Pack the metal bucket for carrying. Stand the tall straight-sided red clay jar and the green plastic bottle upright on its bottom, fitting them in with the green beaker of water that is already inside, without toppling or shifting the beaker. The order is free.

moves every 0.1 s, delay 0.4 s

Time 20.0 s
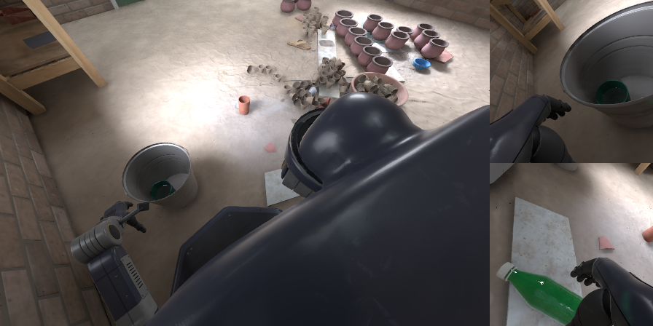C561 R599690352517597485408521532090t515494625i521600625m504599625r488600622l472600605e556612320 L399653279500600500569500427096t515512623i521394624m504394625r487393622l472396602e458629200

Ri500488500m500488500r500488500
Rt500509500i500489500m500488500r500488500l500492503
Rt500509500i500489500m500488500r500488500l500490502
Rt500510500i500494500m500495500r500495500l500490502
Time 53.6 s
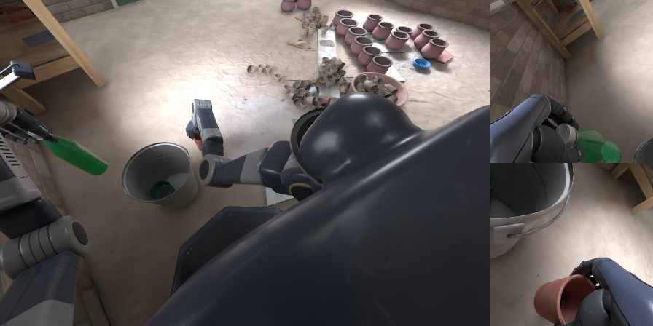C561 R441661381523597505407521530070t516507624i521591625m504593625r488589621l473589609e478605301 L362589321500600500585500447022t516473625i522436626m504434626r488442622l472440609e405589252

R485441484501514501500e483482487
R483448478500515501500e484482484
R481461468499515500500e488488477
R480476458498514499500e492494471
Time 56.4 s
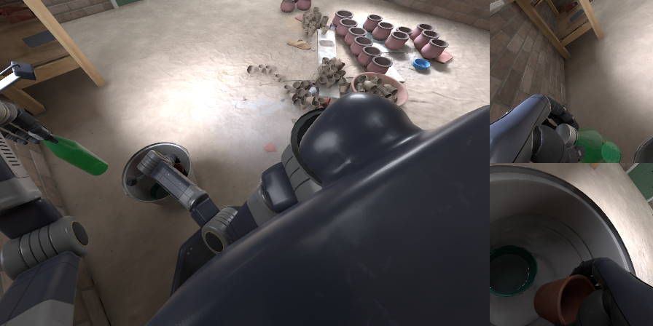C560 R422674330520598493447517583070t515507624i521591625m504593625r488589621l473589609e488616264 L363590323500600500584500446022t516473625i522436626m504434626r488442622l472440609e406590253

R500513500e499500504
R500510500
R500504500
hold
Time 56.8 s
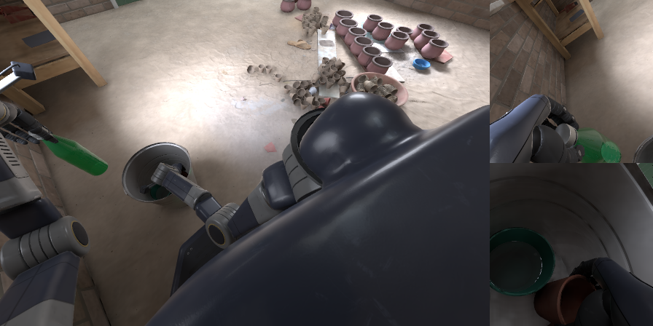C561 R422689330520598493447517583071t515507624i522591626m504593625r488589621l473589609e489617268 L363590323500600500584500446022t516473625i522436626m504434626r488442622l472440609e406590253

hold
R501501500t501523499i499485500m500492500r500497500
Rt500508500i500495500m500497500r500499500
Rt500499500i500501500m500501500r500501500l500501500
Rt500498500i500502500m500502500r500502500
Rt500497500i500503500m500503500r500503500l500503499
Rt500496500i500504500m500504500r500504500l500504498
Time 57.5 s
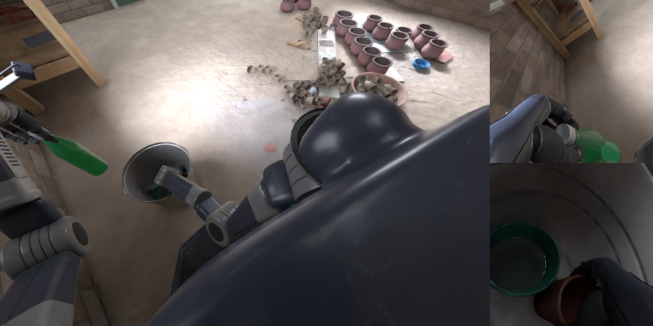C560 R422692330519598493447517583071t514506624i522591626m504593626r488588621l473589609e489617269 L363590323500600500584500446022t516473625i522436626m504434626r488442622l472440609e405590253

Rt500490500i499508500m500508500r500509500l500508497
Ri499506500m500505500l500507497
Rt501495500i499501500m500500499l499507497
R500499500i500498500m500498500l499505498
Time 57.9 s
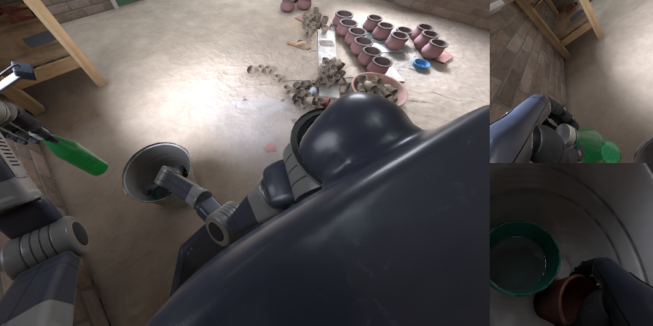C560 R422692330520598493447516583077t514503624i522594625m504596626r488591621l473590609e489618269 L363590323500600500584500446022t516473625i522436626m504434626r488442622l472440609e405590253

R500497500
R500487500
R500475500
R500463500
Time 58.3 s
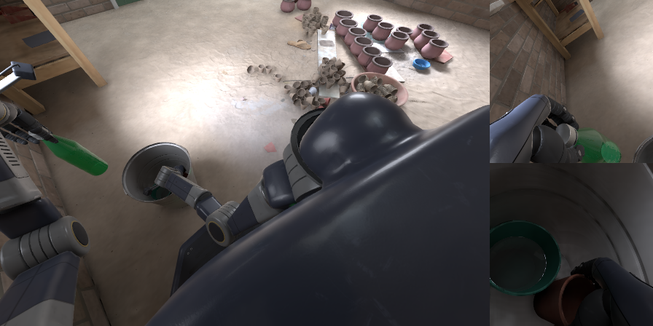C560 R422692330519598493447516583091t515494624i521600626m504600625r488599621l473596606e489618269 L363590323500600500584500446022t516473625i522436626m504434626r488442622l472440609e405590253

R500453500
R500443500e493493489
R501436500e488489490
R503434500e486487492
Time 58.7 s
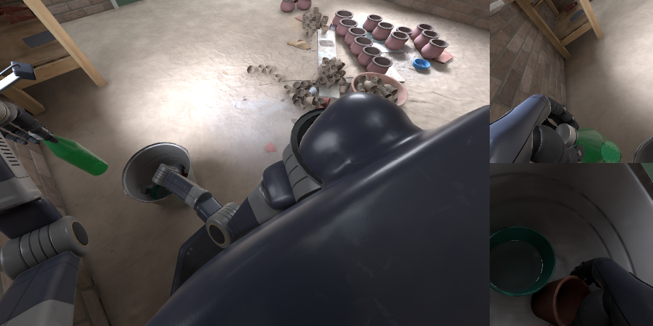C560 R422685330519598493447516583090t515494624i521599625m504600626r488600621l472600605e489617266 L363590323500600500584500446022t516473625i522436626m504434626r488442622l472440609e405590253

R506436500501499500500e486487494 L502499500
R515445502503499500500e493493494 L510500504500498501500
R527455504504499499500 L521501510499495502500
R543470507504498499500 L534502517499492502500t502486496i498510497m500507497
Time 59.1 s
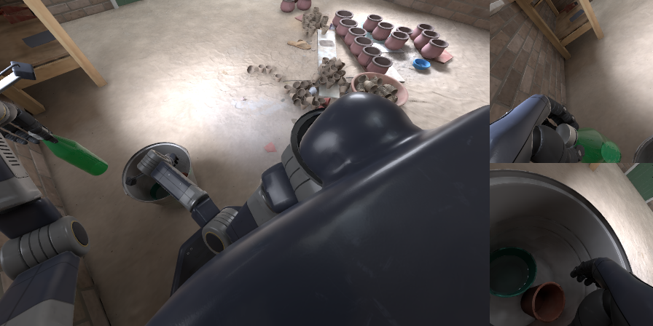C560 R422659330519598494447516583090t515494624i521599625m504600626r488600621l472600605e486614262 L363590323500600500584500446022t516473625i522436626m504434626r488442622l472440609e405590253

R555483510503499500500 L545502522499489502500
R561496512500500500500 L551503525500488501500
R561508512497500499500e528517505 L553503526500488500500
R553523508495501499500 L551503523500489499500
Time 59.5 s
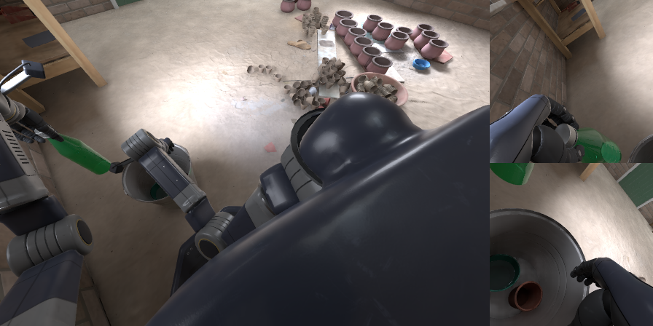C560 R431637331519598499446512583090t515494624i521599625m504600626r488600621l472600605e487614259 L370591326499600500587501451022t516473625i522436626m504434626r488442622l472440609e410591257

R542533504494501499500 L545502520501490499500
R528529501 L529501513501494499500
R516521499 L514500505500497499500t500486496m501505498
R512518498 L506499502
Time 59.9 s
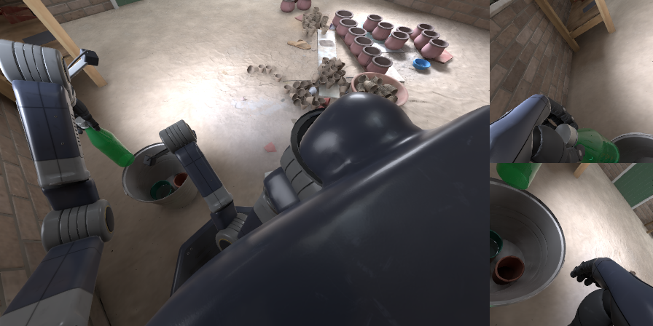C560 R457637335518598498445512583090t515494624i521599625m504600626r488600621l472600605e502623261 L392593337498600499594502467022t517473625i520436626m503435625r488442622l472440609e421588267

R512518498 L506499502500499499500
R511517498 L507500502
R509515499e558504546 L506500502501499500500t499486496
R509514500
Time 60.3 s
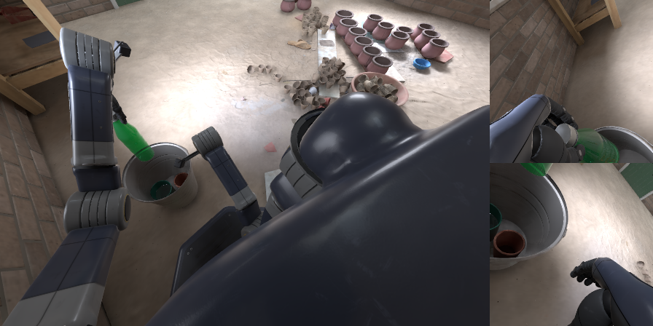C561 R466648335519598494445516582090t515494624i521599625m504600626r488600621l472600605e517627265 L401592340499600500597501477022t517473625i520436626m504435625r488442622l472440609e426584270

R511514499500501500500e548490547
R510511498
hold
hold
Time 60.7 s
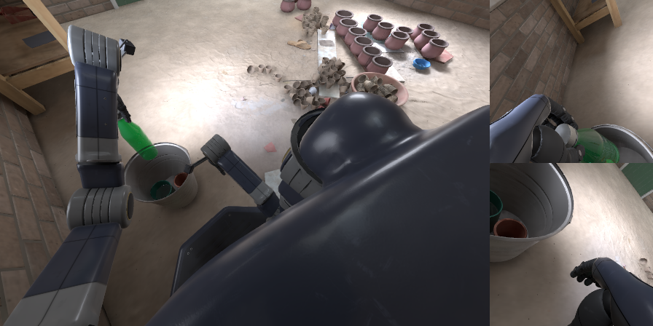C561 R470655335519598494444516582090t515494624i521599625m504600626r488600621l472600605e541628284 L404592342500600500598500478022t516473624i520436626m504435625r488442622l472440609e427584271

hold
hold
L500511500500499500500
L501525500500497500500
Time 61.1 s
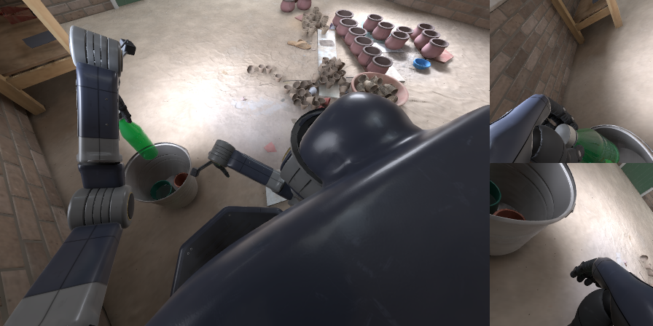C561 R473659335519598494445516582090t515494624i521599625m504600626r488600621l472600605e548626290 L403592342500600500598500478022t515473624i520436626m504435625r488442622l472440609e427584270

L501541501501496500500
L500551501502497501500
L500556500501498501500
L501555499501498500500
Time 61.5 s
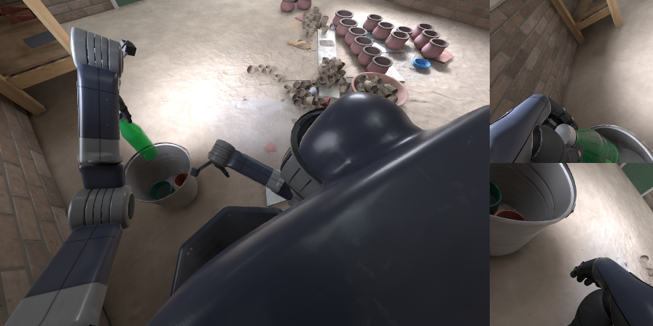C561 R473659335519598494445516582090t515494624i521599625m504600626r488600621l472600605e548626290 L403596342500600500598500479022t515473624i520436626m504435625r488442622l472440609e428587269

L500554499
L500554500
L500554500e502513490
L500553499
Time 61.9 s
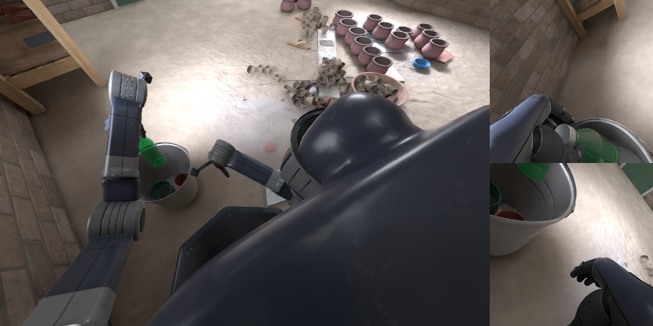C561 R473659335519598494445516582090t515494624i521599625m504600626r488600621l472600605e548626290 L404619342499600501599501484022t515473624i520436626m504435625r488442622l472440609e431598263

L499550499
L500545500
L501534500
L501523499
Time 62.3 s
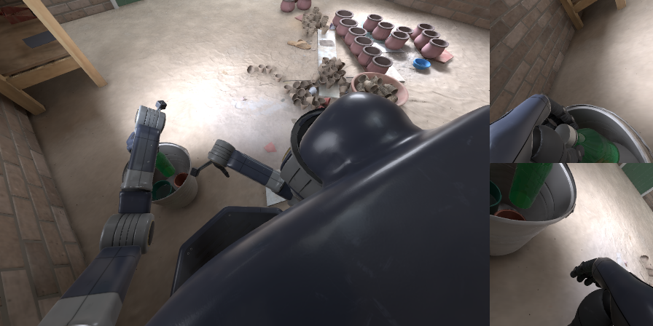C561 R473659335519598494445516582090t515494624i521599625m504600626r488600621l472600605e548626290 L404643342499600502599501484022t515473624i520436626m504435625r488442622l472440609e432604259

L500514499
L500510499
L500505500
L500501500
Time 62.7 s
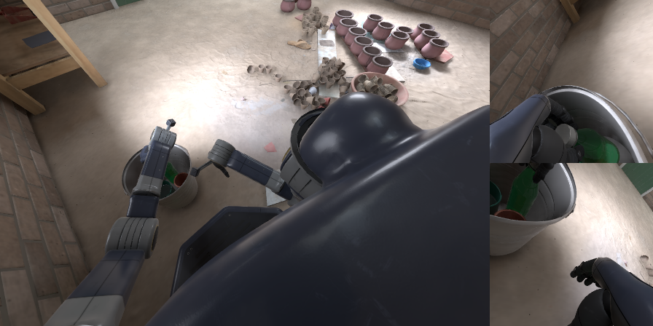C561 R473659335519598494445516582090t515494624i521599625m504600626r488600621l472600605e548626290 L404661342499600502599501484022t515473624i520436626m504435625r488442622l472440609e434606258

hold
hold
Lt500493498i500505498m500503499
Lt501500500i500500501m500501500
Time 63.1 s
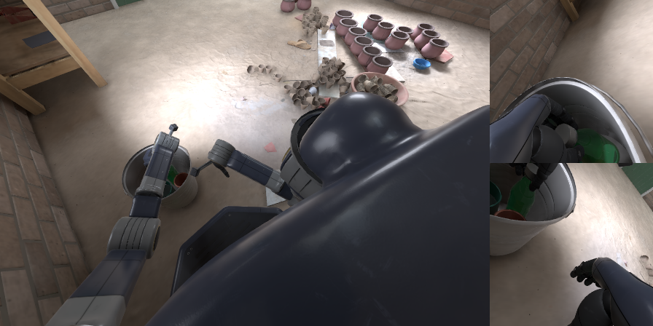C561 R473659335519598494445516582090t515494624i521599625m504600626r488600621l472600605e548626290 L404665342499600502599501484022t515473624i520436626m504435625r488442622l472440609e435606258

Lt500501500i500498500m500498500r500498500l500498500
Lt500502500i500497500m500497500r500497500l500497500
Lt500503500i500496499m500496500r500495500l500495500
Lt500507500i500490500m500492500r500488500l500488500
Lt500511500i500487500m500488500r500483500l500484500
Lt500509500m500491500l500486500
Lt500505500m500496500r500491499l500492500
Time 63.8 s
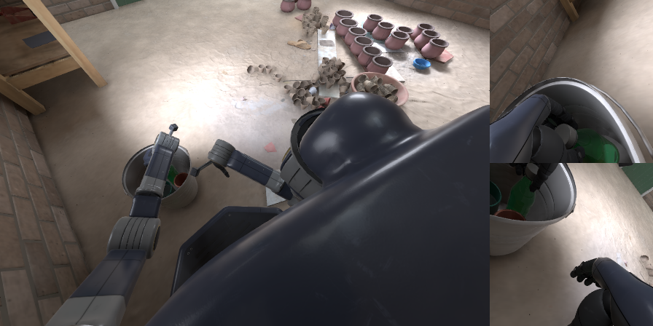C561 R473659335519598494445516582090t515494624i521599625m504600626r488600621l472600605e548626290 L404665342499600502599501484028t515475624i520434626m504432625r488439622l472438609e435606258

Lt500501500l500496500
hold
hold
L500493500
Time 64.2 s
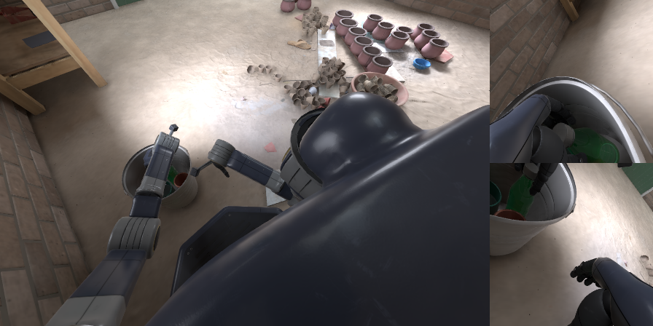C561 R473659335519598494445516582090t515494624i521599625m504600626r488600621l472600605e548626290 L404665342499600502599501484050t515486625i520421626m504421625r488423622l472421609e435606258

L500481500i501501500
L500469499
L500459499
L500449499
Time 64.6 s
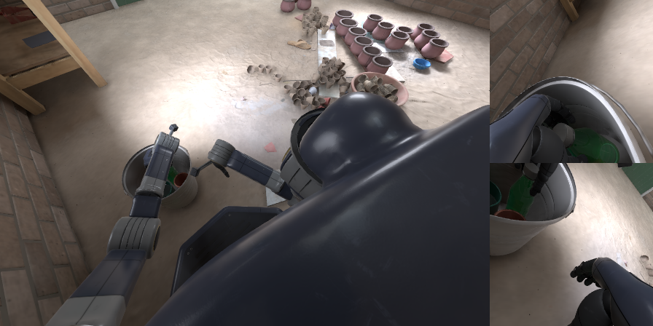C561 R473659335519598494445516582090t515494624i521599625m504600626r488600621l472600605e548626290 L404664342499600502599501484051t515486625i520420626m504421625r487420621l472418609e435606258

L500441499
L502443493
L506450483
L510462471
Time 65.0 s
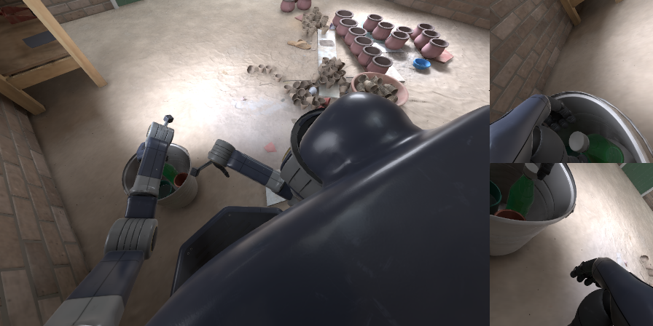C561 R473659335519598494445516582090t515494624i521599625m504600626r488600621l472600605e548626290 L404647342499600502599501484050t515486625i521421626m504421625r487420621l472418609e433605258

L514474460e495515483
L514483460
L512490469
L507495481
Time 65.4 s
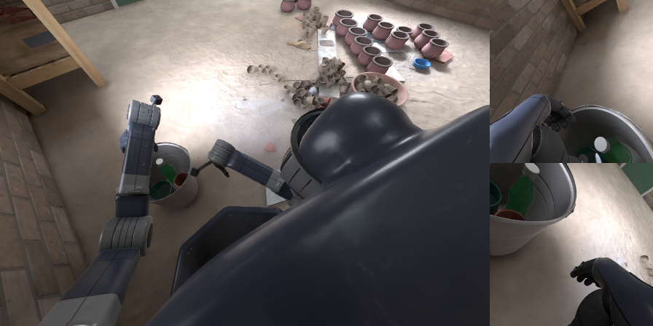C561 R473659335519598494445516582090t515494624i521599625m504600626r488600621l472600605e548626290 L406625335499600503599501484050t515486625i521421626m504421625r487420621l472418609e431605257

L503499492
L501500498
hold
hold
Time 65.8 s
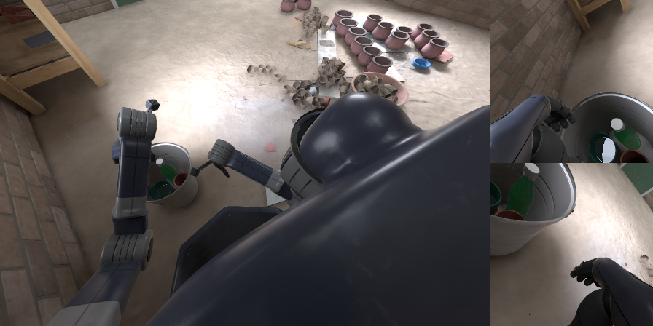C561 R473659335519598494445516582090t515494624i521599625m504600626r488600621l472600605e548626290 L411619322499600503599501484050t515486625i521421626m504421625r487420621l472418609e430611251

hold
hold
hold
hold
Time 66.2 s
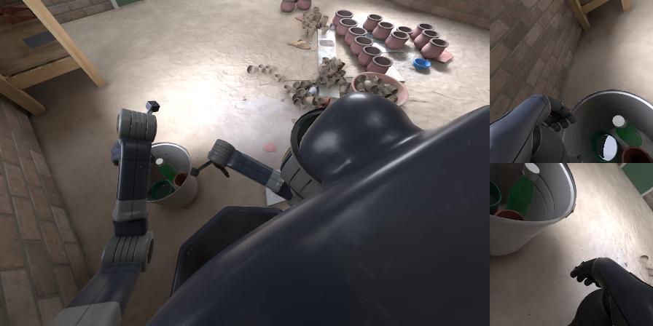C561 R473659335519598494445516582090t515494624i521599625m504600626r488600621l472600605e547626290 L411620321499600502599501485050t515486625i521421626m504421625r487420621l472418609e430611251

hold
hold
hold
hold
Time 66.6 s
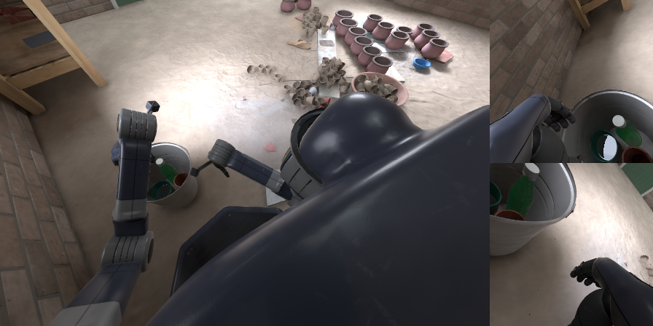C561 R473659335519598494445516582090t515494624i521599625m504600626r488600621l472600605e548626290 L411620321499600502599501485050t515486625i521421626m504421625r487420621l472418609e430611251

done
